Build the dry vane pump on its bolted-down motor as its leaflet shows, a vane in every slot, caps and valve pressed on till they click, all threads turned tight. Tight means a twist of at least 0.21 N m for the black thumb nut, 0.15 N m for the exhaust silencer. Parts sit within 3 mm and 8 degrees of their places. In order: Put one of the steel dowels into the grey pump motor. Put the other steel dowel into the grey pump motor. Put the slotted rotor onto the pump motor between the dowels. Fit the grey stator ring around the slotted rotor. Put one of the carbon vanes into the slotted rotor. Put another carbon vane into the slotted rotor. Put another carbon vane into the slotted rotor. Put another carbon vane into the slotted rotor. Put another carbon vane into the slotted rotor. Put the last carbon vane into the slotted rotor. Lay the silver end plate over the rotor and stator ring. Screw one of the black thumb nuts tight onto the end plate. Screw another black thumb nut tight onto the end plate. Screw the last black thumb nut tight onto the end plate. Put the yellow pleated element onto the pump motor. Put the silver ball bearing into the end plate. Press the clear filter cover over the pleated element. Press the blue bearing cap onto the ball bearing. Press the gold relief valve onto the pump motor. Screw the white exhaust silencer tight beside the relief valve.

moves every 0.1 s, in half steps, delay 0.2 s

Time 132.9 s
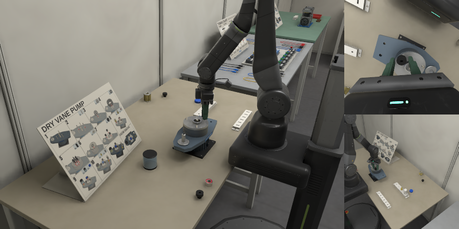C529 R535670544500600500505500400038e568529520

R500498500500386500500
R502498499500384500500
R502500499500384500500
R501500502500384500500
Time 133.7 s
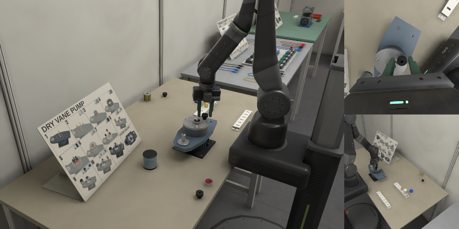C529 R535670544500600500597500525038e568529520

R500498500500384500500
R500500500502384499500
R502500499502384499500
R502500499500384500500
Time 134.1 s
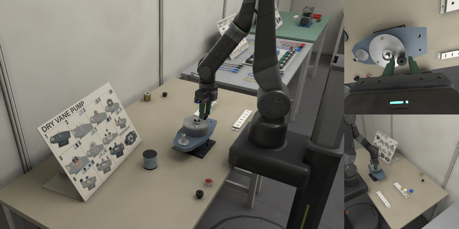C529 R535670544500600500541500591038e568529520

R500498500500386500500
R500498500500386500500
R502500499500384500500
R502500499500384500500
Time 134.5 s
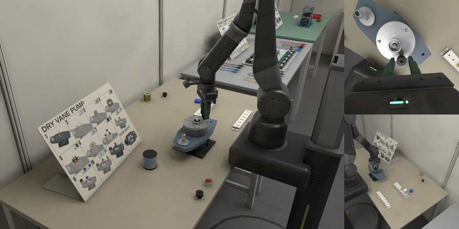C529 R535670544500600500455500589038e568529519

R500500500500384500500
R500500500500384500500
R503500501501384502500
R503498501501384502500
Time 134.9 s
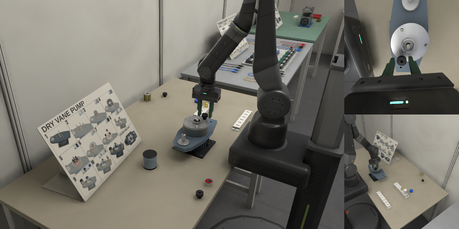C529 R535670544500600500405500531038e568529520

R500498500502384499500
R500500500502384499500
R502500499500392500478
R502500499500432500500
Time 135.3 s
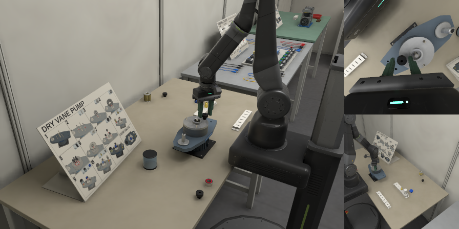C529 R535670544500600500423500437038e568529519

R500498500500474500500
hold
hold
hold
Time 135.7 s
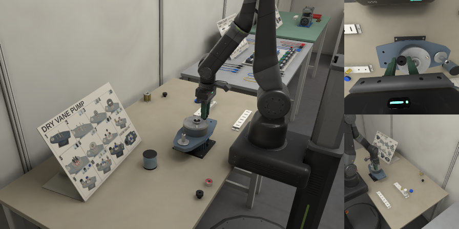C529 R535670544500600500456500410027e569529519

hold
R500500500500546500500
R500500500500592500500
R500500500500608500500
R500500500500608500500
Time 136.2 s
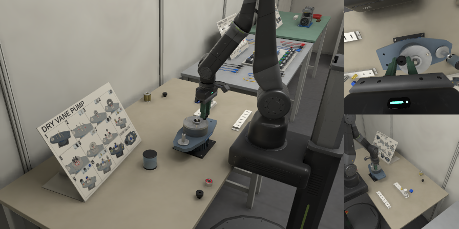C529 R535670544500600500428500431026e568529519

R500500500500608500500
R500500500500608500500
R501500502500608500500
R501500502500606500500
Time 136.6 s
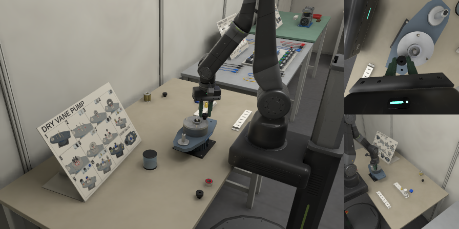C529 R535670544500600500400500507026e568529519

R501500502500606500500
R503500501501608502500
R502500499501608502500
R502500499500608500500
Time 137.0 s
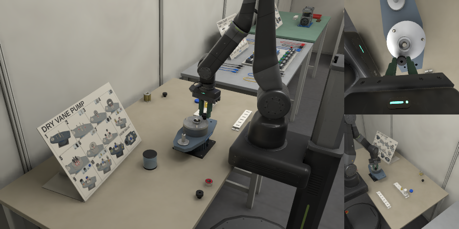C529 R535670544500600500437500578026e568529519

R502500499500608500500
R502500499498608501500
R502500499498608501500
R502500499500608500500
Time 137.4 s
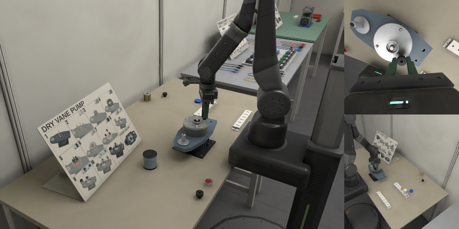C529 R535670544500600500516500599026e568529519

R502500499498608501500
R502500499498608501500
R502500499500608500500
R502500499500608500500
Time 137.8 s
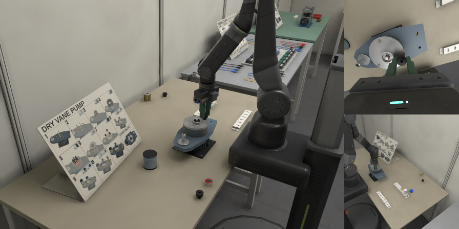C529 R535670544500600500577500563026e568529519

R502500499498608501500
R502500499498608501500
R502500499500608500500
R502500499500608500500
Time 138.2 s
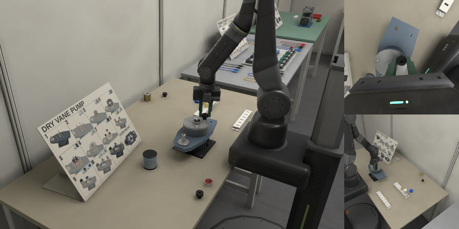C529 R535670544500600500599500486026e568529520

R500500500500608500500
R500500500500608500500
R500500500501606502500
R500500500500600500511
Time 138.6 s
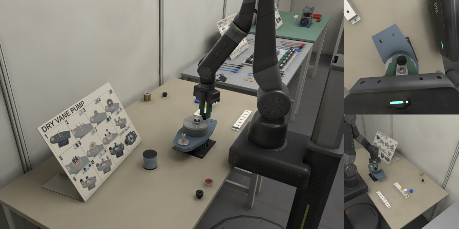C529 R535670544500600500556500417026e568529520

R500500500500564500500
R500500500501524502500
hold
R502500499500500500500
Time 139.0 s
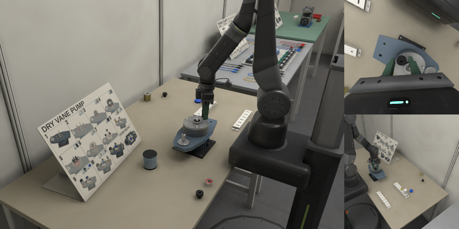C529 R535670544500600500500500400037e568529520

hold
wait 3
R500498500500450500500
R500498500500402500500
R500500500500386500500
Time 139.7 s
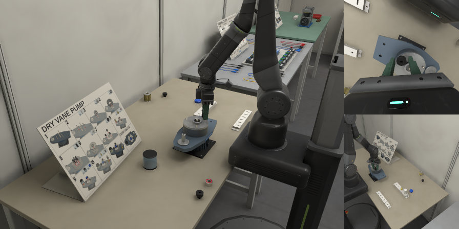C529 R535670544500600500499500400037e568529520

R500500500500384500500
R500500500500384500500
R502500499500384500500
R502498499500384500500
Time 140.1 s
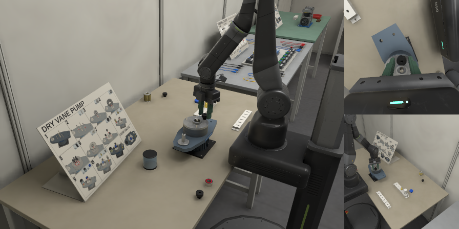C529 R535670544500600500580500440037e568529520

R500498500500384500500
R500500500500384500500
R503500501500384500500
R503500501500384500500
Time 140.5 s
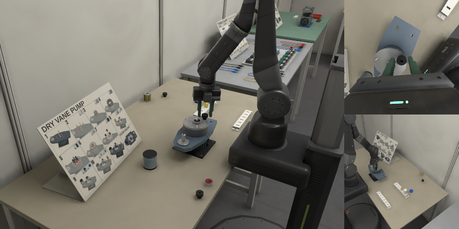C529 R535670544500600500597500525037e568529520

R500500500500384500500
R500500500503384501500
R500498500503384501500
R502498499500384500500
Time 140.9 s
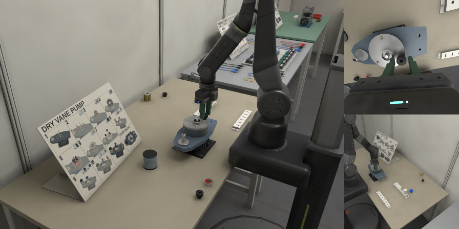C529 R535670544500600500541500591037e568529520

R500500500499384498500
R500500500500386500500
R500500500500386500500
R502498499502384499500
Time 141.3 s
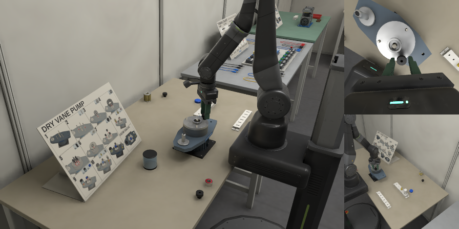C529 R535670544500600500455500589037e568529520

R502498499502384499500
R502500499500384500500
R500500500500384500500
R500500500500384500500
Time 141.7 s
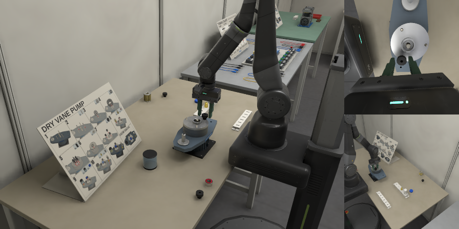C529 R535670544500600500402500521037e568529519

R500498500500384500500
R501498502500384500500
R501500502500392500478
R502500499500432500500
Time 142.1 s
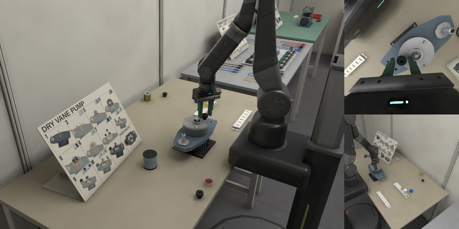C529 R535670544500600500416500446037e568529519

R502500499500474500500
hold
R500500500
hold
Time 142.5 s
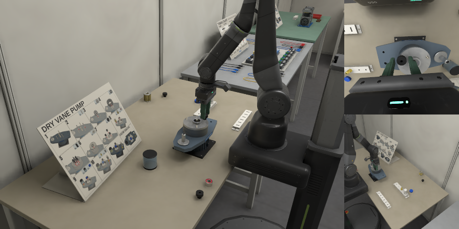C529 R535670544500600500456500410027e568529519

hold
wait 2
R500500500500550500500
R500500500501600502500
R500500500501614502500
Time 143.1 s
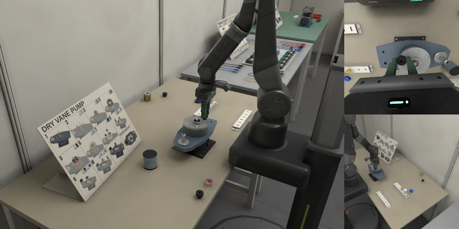C529 R535670544500600500442500419026e568529519

R500500500498614501500
R500500500498616501500
R500500500500616500500
R500500500500616500500
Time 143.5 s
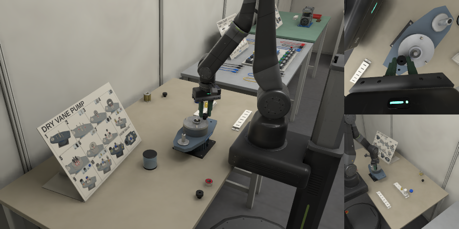C529 R535670544500600500400500494026e568529519

R500500500500616500500
R501500502501616502500
R503500501501616502500
R502500499500616500500
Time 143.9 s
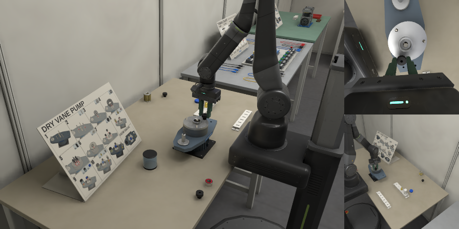C529 R535670544500600500425500566026e568529519

R502500499500616500500
R502500499500616500500
R502500499500616500500
R502500499500616500500
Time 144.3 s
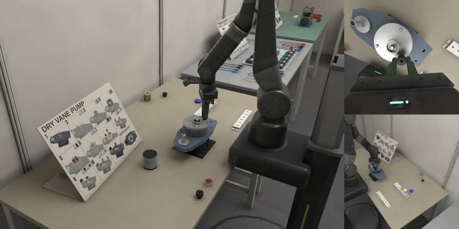C529 R535670544500600500515500599026e568529519

R502500499498616501500
R502500499498616501500
R502500499498616501500
R502500499498616501500
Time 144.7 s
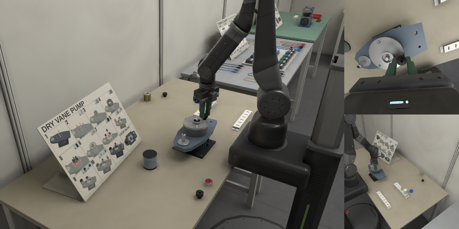C529 R535670544500600500586500550026e568529519

R502500499500616500500
R502500499500616500500
R502500499501616502500
R500500500501616502500
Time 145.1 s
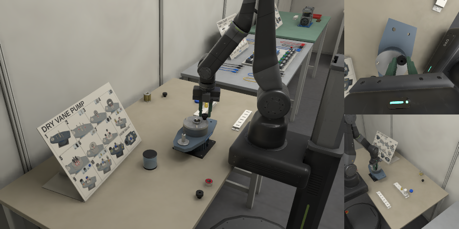C529 R535670544500600500597500475026e568529520

R500500500500616500500
R500500500500616500500
R500500500501608502511
R500500500501568502500
